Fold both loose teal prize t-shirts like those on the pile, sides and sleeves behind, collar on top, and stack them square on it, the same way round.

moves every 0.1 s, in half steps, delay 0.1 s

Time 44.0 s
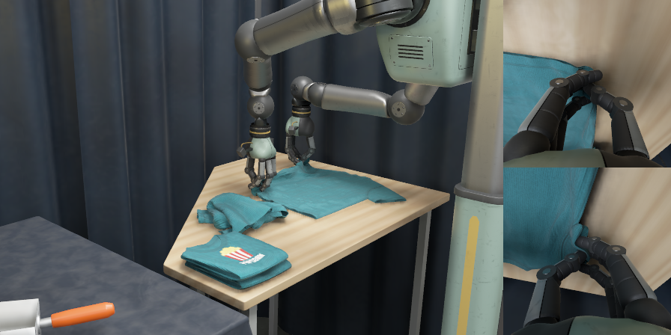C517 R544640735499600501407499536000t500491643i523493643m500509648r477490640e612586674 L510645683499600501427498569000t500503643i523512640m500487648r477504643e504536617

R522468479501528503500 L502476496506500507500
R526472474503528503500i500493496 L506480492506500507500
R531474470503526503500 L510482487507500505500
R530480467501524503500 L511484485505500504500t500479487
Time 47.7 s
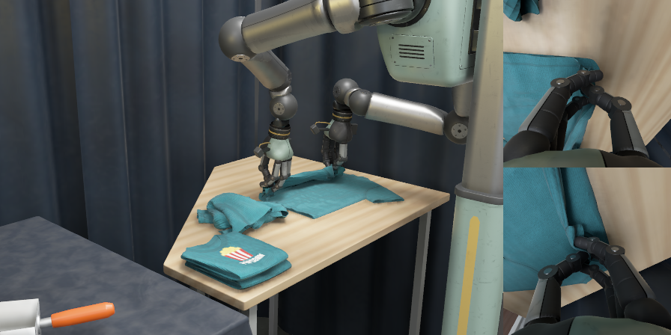C517 R567637711492599508460490591000t500494642i523491643m500510649r477490640e644595660 L518641674489599511428484568000t500500642i523513640m500486649r477504643e496534608

R476472520498482495500 L490488509
R469482526498478495500 L485492513497500497500
R464490532499474497500 L482496516497500497500
R461494535499472497500 L479498517497500497500
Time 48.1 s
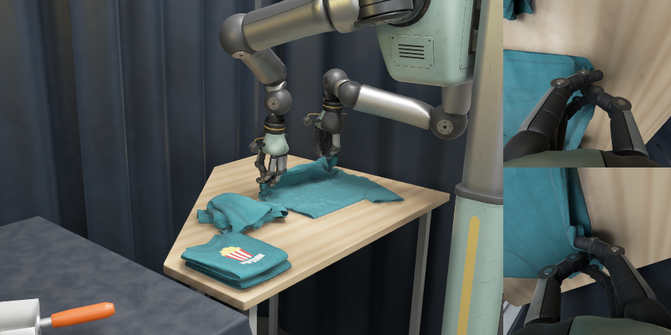C517 R560633718494600505445493583000t500494642i523491643m500510649r477490640e635594666 L515640677491599508428488568000t500500642i523513640m500486649r477505643e497533610

R457496538500474496500 L479500517495500496500
R461502535499480497500 L480500515
R468508530500484500500r500499500 L484502513
R473516521502488501500 L490506509
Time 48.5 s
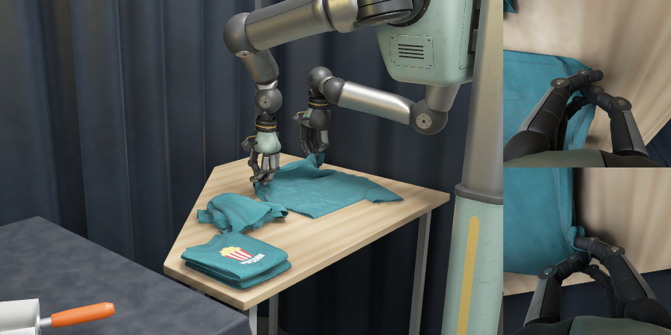C517 R552633725496600503433495574000t500494642i523491643m500510649r477490640e626592669 L511640681493600506428491568000t500500642i523513640m500486649r477505643e499533613

R479522517503490499500 L491510507500500500500
R482526516501492498500 L491512505
R485524515500494500500 L494512504
R491514507 L497508503
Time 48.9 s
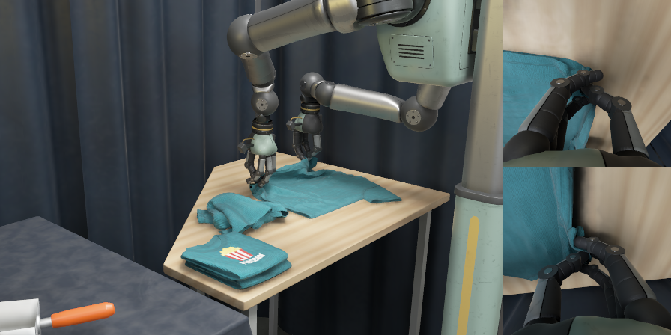C517 R547639730497600503428495569000t500494642i523491642m500510649r477489640e618589671 L509643683493600506428491569000t500500642i523513640m500486649r477505643e501535615

hold
hold
hold
hold
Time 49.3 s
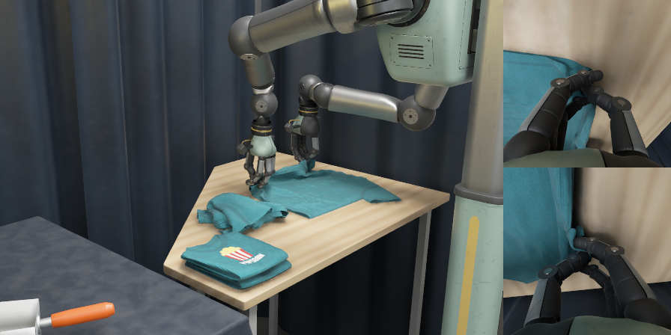C517 R547640730496600503427495569000t500494642i523491642m500510649r477489640e617589670 L509643683493600506428491569000t500500642i523513640m500486649r477505643e502535615

R496504505500492500500 L498502499499500497500
R490508509500482500500 L497504501497500497500
R486512511500476500500 L497506501495502496500
R484514513500474500500 L497508501495504496500
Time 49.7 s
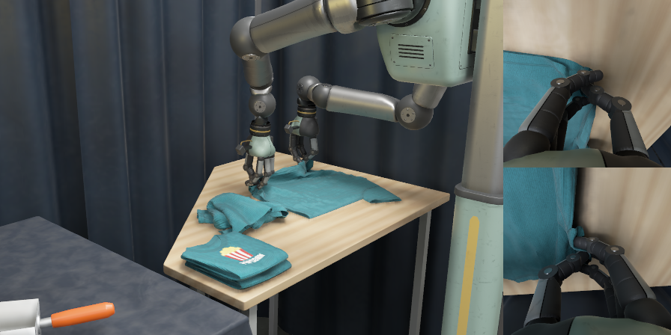C517 R545642732496600503420495560000t500494642i523491642m500510649r477489640e615588671 L508645683496600504428494569000t500500642i523513640m500486649r477505643e503535617

R481516514500470500500 L497508503496504494500
R480516515500468500500m500477489 L494510504494502493500
R483516514501470498500 L494510504493502495500
R483516514501472498500 L495508502495502496500
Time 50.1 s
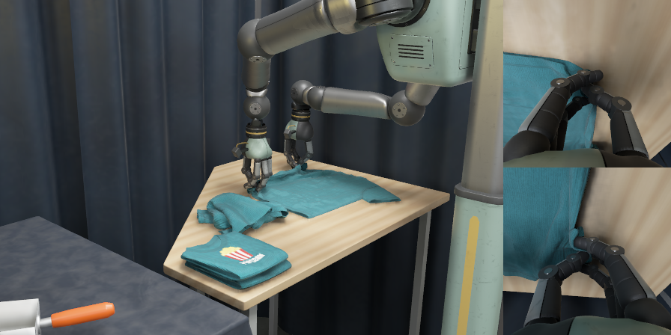C517 R540646736497600501408496540000t500494642i523491642m500510649r477489640e610585674 L507647685500600500430500571000t500500641i523513640m500486649r477505643e508537621

R485512513500476500500 L496506500497502497500
R490508509500480500500 L498504499497502497500
R494504504502488501500 L499502497
R500502500
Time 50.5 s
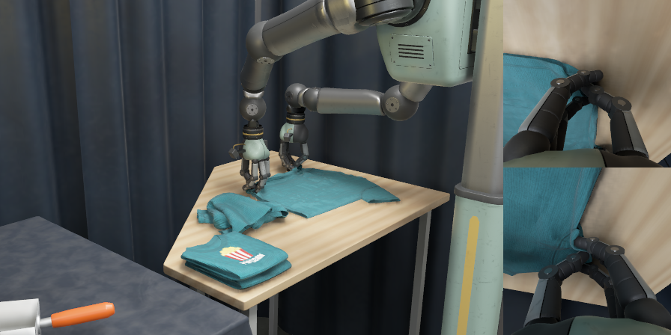C517 R538648738497600501404497527000t500494642i523491642m500511649r477489640e607583676 L506648685503600497431504572000t500500641i523513640m500486649r477505643e512538624

hold
Rt500519489
hold
Rt500518489i500496497m500480491 Li500499500
Rt500509494i500505500m500487493r500509503 Lt500493494i500490503m500515493r500496500
Rt500490501i500519503m500506498r500525506 Lt500513501i500473507m500499497r500480503
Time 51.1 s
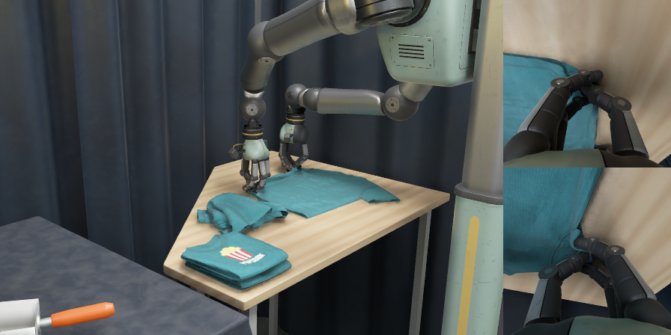C517 R538648738497600501404496527000t500495641i523492642m500511649r477490640e607583676 L506648685503600497431504572000t500500641i523511640m500486649r477504643e512538624

Rt500477503i500532504m500513497r500536506 Lt500526503i500469506m500487498r500474504
Rt500474504i500529503m500516498r500531504 Lt500530504i500469504m500485498r500476503
Rt500479503i500521502m500515499r500523502 Lt500526503i500479502m500484500r500479502
Rt500487501i500512500m500508500r500516500 Lt500513501m500488500r500488501
